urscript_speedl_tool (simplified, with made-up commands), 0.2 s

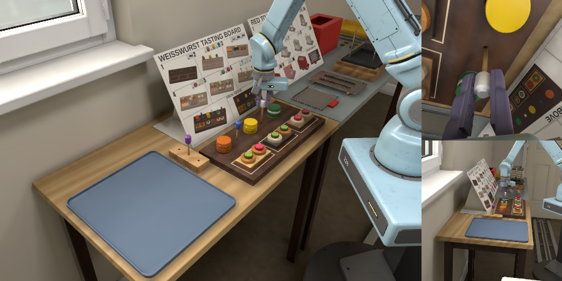R 162 549 997, -1 100 -1, -99 0 12, 16. Camera 647, 0 57 82, 100 0 0

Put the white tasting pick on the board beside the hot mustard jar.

speedl(in_tool([0.000, 0.000, 0.021, 0.00, 0.00, 0.00]), a=5)
rq_move(219)
